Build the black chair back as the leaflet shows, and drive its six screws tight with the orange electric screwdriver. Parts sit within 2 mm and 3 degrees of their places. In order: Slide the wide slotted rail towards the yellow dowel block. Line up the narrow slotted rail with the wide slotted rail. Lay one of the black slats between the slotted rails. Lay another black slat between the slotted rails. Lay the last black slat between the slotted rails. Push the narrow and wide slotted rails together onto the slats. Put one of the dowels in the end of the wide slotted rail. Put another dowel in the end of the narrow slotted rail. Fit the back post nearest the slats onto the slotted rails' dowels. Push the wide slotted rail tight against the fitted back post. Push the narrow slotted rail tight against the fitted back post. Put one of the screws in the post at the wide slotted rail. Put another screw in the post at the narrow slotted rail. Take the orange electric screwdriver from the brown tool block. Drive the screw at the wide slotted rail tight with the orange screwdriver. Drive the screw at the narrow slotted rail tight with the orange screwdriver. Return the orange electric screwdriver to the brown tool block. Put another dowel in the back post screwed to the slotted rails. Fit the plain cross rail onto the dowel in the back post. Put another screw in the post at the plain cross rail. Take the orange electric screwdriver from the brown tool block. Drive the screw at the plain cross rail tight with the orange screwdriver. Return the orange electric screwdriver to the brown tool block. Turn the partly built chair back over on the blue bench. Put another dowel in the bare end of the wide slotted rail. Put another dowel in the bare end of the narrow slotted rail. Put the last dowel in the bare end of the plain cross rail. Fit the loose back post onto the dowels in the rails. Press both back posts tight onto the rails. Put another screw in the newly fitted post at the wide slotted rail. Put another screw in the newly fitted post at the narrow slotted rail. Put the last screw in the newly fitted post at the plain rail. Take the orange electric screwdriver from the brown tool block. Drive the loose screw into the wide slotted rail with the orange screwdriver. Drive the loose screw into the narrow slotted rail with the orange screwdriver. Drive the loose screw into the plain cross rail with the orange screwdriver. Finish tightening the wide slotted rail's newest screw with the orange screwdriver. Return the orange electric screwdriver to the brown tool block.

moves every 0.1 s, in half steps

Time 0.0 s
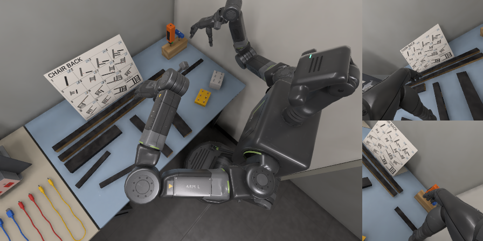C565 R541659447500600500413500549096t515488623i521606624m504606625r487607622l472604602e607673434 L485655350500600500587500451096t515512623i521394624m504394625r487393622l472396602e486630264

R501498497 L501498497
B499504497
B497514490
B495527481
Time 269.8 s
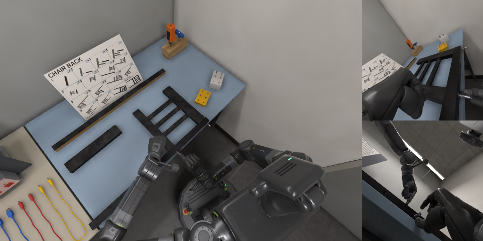C565 R520728307430496571498400492013t515527625i515566626m506544574r490540566l478539559e617734319 L494714319510595530491531405000t521456580i518453624m506457575r490460566l477461560e453675211

R530460473 L476466494490512519500
R526434485t500498500i500502500e514494518 L469460493487514522500
R532424515506502493500t500493500i500508500e527480541 L467454492486516525500e496466506
R538432547509506486500t500487500i500513500e547470559 L468456491486518525500
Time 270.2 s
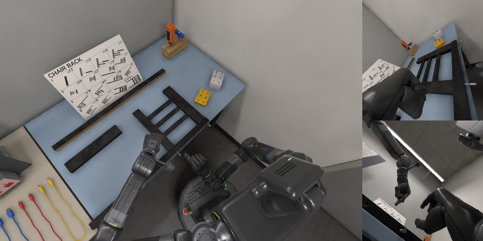C565 R526716307431497572494401490019t515523625i515571626m506544574r490540566l478539559e622733322 L487706317497598522477521405000t521456580i518453624m506457575r490460566l477461560e453670212

R547446574514508481500t500484500i499516500e563458567 L468454491486518525500
R549460586515508479500e572450566 L468456491485516523500
R549464590516510476500i500506500e579442563 L470456490485516523500
R549466590516510476500e578436555 L475462491487514522500
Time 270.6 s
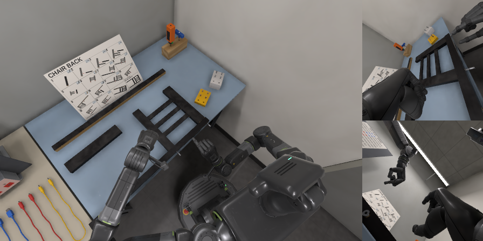C565 R537707325435500576476405480039t515510625i515584626m506544574r490540566l478539559e637723336 L479697315482598513463506407000t521456580i518453624m506457575r490460566l477461560e452665214

R550466592516510476500e582428549 L480470493490512517500
R549466590515510477500e581424541 L487480494494508511500
R551466590515510477500e582420534
R550466588516510476500e581420524
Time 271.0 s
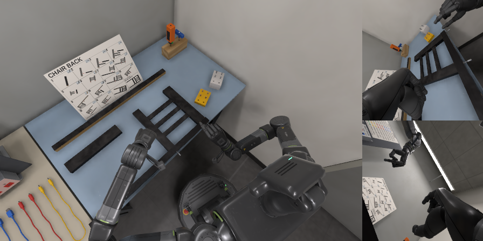C565 R547700344441503581459413473040t515509625i515584626m506544574r490540566l478539559e654707345 L477694314476597511458500409000t521456580i518453624m506457575r490460566l477461560e452663216

R549466590516510476500e579418514 L502498499
R550466592516510474500e577418504
R551466590514510475500e573422495
R551468590515510477500e568426488
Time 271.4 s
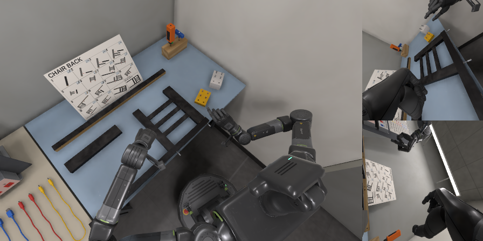C565 R558694363448504585441426467040t515509625i515584626m506544574r490540566l478539559e671690346 L477694314476597511458500409000t521456580i518453624m506457575r490460566l477461560e452663216

R548466588516510476500
R549466590516510476500
R549468590514510475500
R549468590514510475500
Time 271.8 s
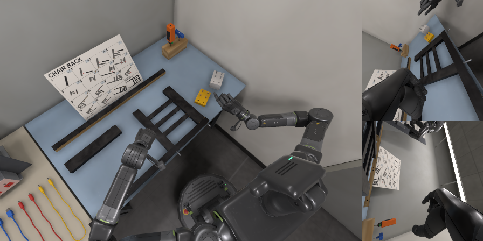C565 R568687383455503589427441465040t515509625i515584626m506544574r490540566l478539559e682677341 L477694314476597511459500409000t521456580i518453624m506457575r490460566l477461560e452663216

R548466588516510476500
R549466590516510476500
R548468588514510475500
R549466590516510474500
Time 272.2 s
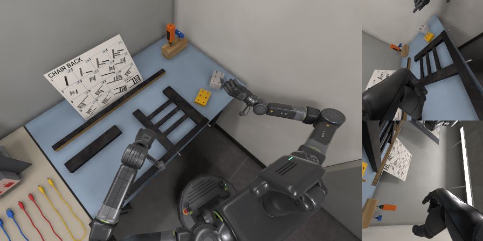C565 R577681399461501592417457465040t515509625i515584626m506544574r490540566l478539559e688671337 L477694314476597511459500409000t521456580i518453624m506457575r490460566l477461560e452663216

R549464590516510476500
R548468588515510477500
R548468588514510475500
R549466590516510474500
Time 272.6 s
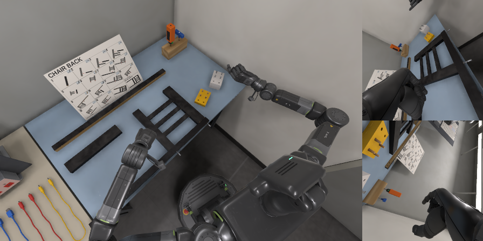C565 R589673421468497595408480468040t515509625i515584626m506544574r490540566l478539559e689668337 L477694314476597511459500409000t521456580i518453624m506457575r490460566l477461560e452663216

R547468587516510476500
R546468583515510477500
R537474565510508483500
R524480544508506488500
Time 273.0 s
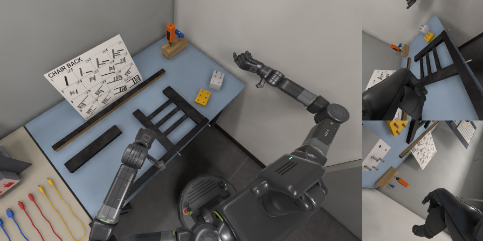C565 R598668437473492596404496473040t515509625i515584626m506544574r490540566l478539559e686664339 L477694314476597511459500409000t521456580i518453624m506457575r490460566l477461560e452663216

R512490519
R504494505501500497500
hold
hold
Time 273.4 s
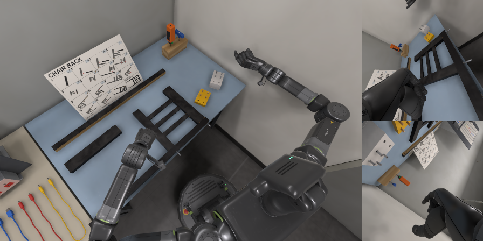C565 R599667439473492596404498473040t515509625i515584626m506544574r490540566l478539559e685662340 L477694314476597511459500409000t521456580i518453624m506457575r490460566l477461560e452663216

hold
hold
R499498496
R498498494 L499498496
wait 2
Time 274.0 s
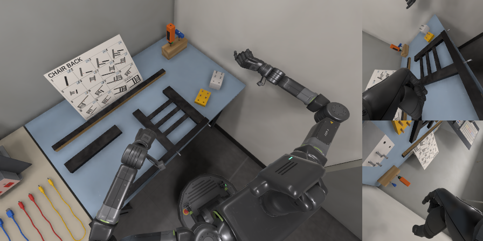C565 R599668439473492596404498473040t515509625i515584626m506544574r490540566l478539559e685663340 L476694314476597511458500409000t521456580i518453624m506457575r490460566l477461560e452663216

hold
B503500502
B511500507
B522500514
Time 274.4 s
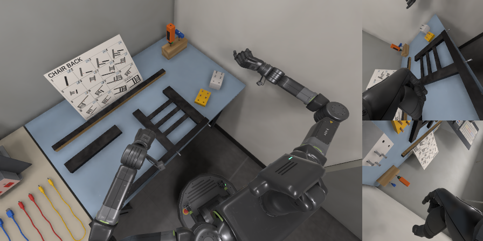C565 R598667439473492596404498472040t515509625i515584626m506544574r490540566l478539559e684663343 L476694314476597511459500409000t521456580i518453624m506457575r490460566l477461560e451663216

B534501521
B544501527
R491502506 B552502531
R496498501 B557502534
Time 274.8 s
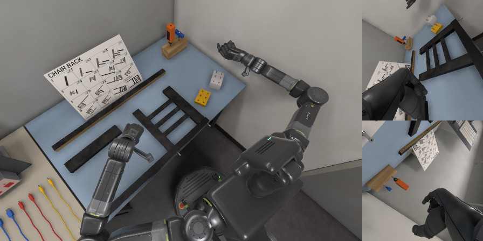C565 R572668455465492593406498465040t515509625i515584626m506544574r490540566l478539559e666663365 L460694321475597509466500406000t521456580i518453624m506457575r490460566l477461560e444663221

B560502536
B560502537
B557502535
B552502532
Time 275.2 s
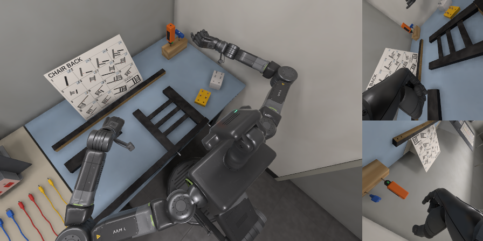C565 R535668474455492589411498455040t515509625i515584626m506544574r490540566l478539559e639662393 L438694328475597506477500403000t521456580i518453624m506457575r490460566l477461560e433663226

B544502527
B535501522
B523500515
B511500507
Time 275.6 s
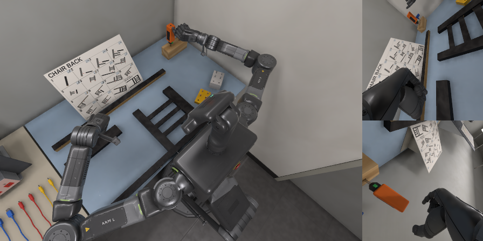C565 R511668483449492586414498449040t515509625i515584626m506544574r490540566l478539559e621662409 L424694331475597504483500401000t521456580i518453624m506457575r490460566l477461560e426663229

hold
hold
hold
hold
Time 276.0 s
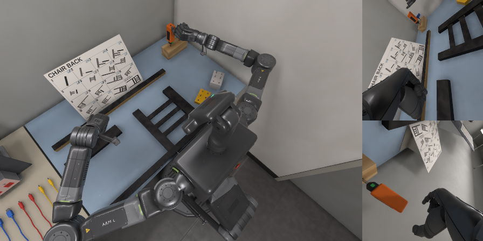C565 R511667482449491586414498449040t515509625i515584626m506544574r490540566l478539559e620662410 L425694330474596505483500401000t521456580i518453624m506457575r490460566l477461560e426663229

hold
hold
hold
hold
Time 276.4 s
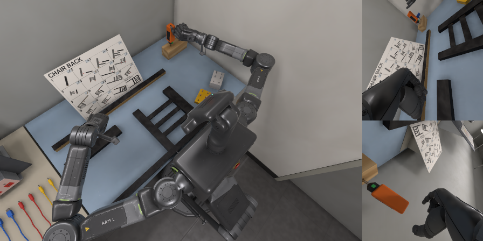C565 R510667483449492586414498449040t515509625i515584626m506544574r490540566l478539559e619662410 L424694331474597504483500401000t521456580i518453624m506457575r490460566l477461560e426663229

hold
hold
R500516494497500493500
R500538489493500488500
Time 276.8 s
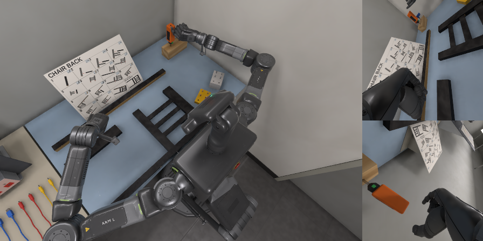C565 R510669482449493586414500449040t515509625i515584626m506544574r490540566l478539559e619662410 L424694331474597504483500401000t521456580i518453624m506457575r490460566l477461560e426663229

R499556487490500480500
R499564486487500477500
R499552486490500480500e494476502
R500536489493502488500e494478502
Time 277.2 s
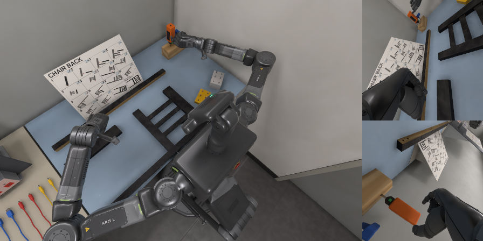C565 R510682480449507586414508449040t515509625i515584626m506544574r490540566l478539559e619659410 L424694331474597504483500401000t521456580i518453624m506457575r490460566l477461560e426663229

R500516494
R501504497499500498500
hold
hold
